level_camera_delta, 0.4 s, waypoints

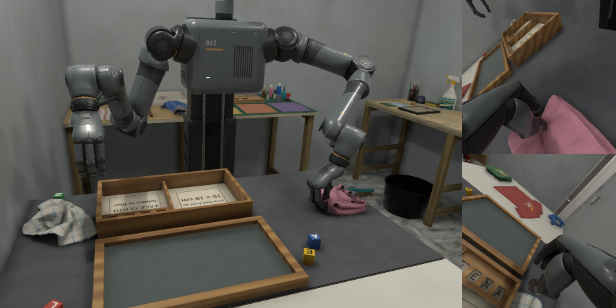R -315 343 782, 0 100 1, 32 1 -95, 30, tips 17 24 124, 26 70 125, 6 70 125, -15 70 121. L 308 522 977, 19 98 6, 93 -20 32, 2, tips 16 -33 125, 24 -52 125, 6 -52 125, -13 -48 121. Base. Camera 541, 1 36 93, 100 -4 0

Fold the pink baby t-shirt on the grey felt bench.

R500500500t500500500i500500500m500500500r500500500 L502497501500500501498t504467486i499517492m500508495r500500500 B500500500
